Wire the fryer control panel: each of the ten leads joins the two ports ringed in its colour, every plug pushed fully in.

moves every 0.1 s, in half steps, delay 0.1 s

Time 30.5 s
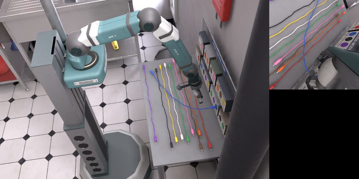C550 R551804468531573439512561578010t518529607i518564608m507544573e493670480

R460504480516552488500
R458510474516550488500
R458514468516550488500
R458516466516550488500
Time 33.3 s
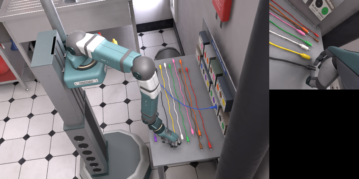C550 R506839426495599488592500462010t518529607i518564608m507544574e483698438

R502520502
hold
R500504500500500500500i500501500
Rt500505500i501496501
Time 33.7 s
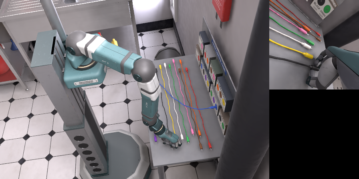C550 R507841426495599488592500462009t518529607i518564607m507544574e483701439

hold
Ri500496501
Rt500501500
Rt500500498i500498499
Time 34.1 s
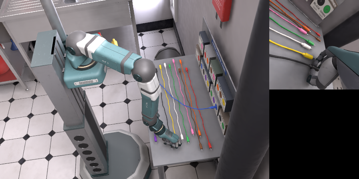C550 R507841426496599488592499462004t518533607i518560608m507544574e483701439

Rt501503497i501496497m500500497
Rt500506497i501494497
Rt500505498m500500497
Rt500506498i501494498m500500497
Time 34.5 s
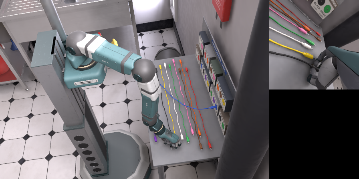C550 R507842426495599488592500462002t518534605i518559606m507544571e483701439

Rm500500497
Ri501494498m500500497
Ri501493498m500500497
Rm500500497
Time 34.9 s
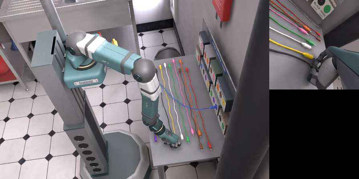C550 R507842426495599488592500462001t518535605i518558606m507544568e483701439

R498496502t500506498m500500497
R500472508500496502500
R508442512496488504500i501493497m500501498
R524430518492474512500t501504498i501495498
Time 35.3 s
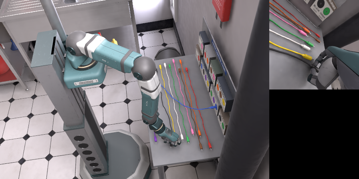C550 R507835428495599486594500465001t518535606i518558607m507544564e484694440

R538434522488462518500
R546444524484454520500
R550452524484452522500t500504499m500500499
R550458522484452522500t500503499i501497498
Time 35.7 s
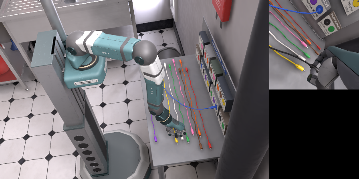C550 R515824431488596475599511492002t518535606i519558608m507545563e486683445

R550460522484452520500m500500501
R552460522484450518500
R550462522484450518500
R550464520486450518500
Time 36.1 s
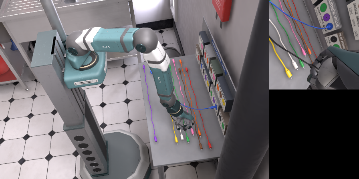C550 R526815435487590458593526527002t518534606i519558607m507545564e488674453

R548466520486450518500
R548468520486450518500
R548470518486450518500t500504498i500496498
R550474518486450516500
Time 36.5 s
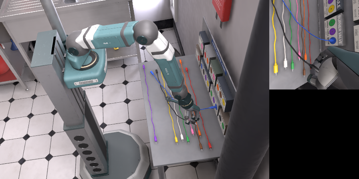C550 R537807438493583444572543555002t518534606i519558607m507545564e489669459

R548480516488450516500
R546488514488450516500t500505498i501495498m500500499
R544494512488448516500t500506497i501494497
R544502510490448516500t500507497i501493497
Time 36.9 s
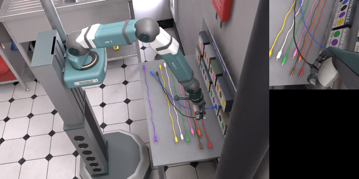C550 R548803441507577436541556572002t518534606i518558607m507545563e490670464

R544512508490448514500
R546524506492450514500
R546536506492454512500i501493496
R538546506496466508500
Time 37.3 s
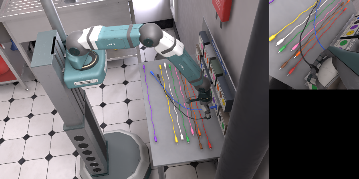C550 R558807443523574437505564577002t518535606i518558607m507545563e493679466

R528550504498482504500
R516532502
R504512500500498500500
Rt500506498i501494497
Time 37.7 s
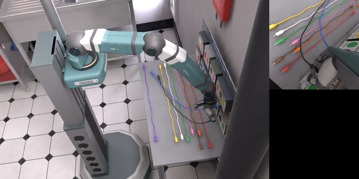C550 R564815444528574439493565575002t518535606i518558607m507545563e495692467

Rt500503499i501496498
R496498500t500502499i501497498
R474498498m500500501
R448500494500504500500t500503499
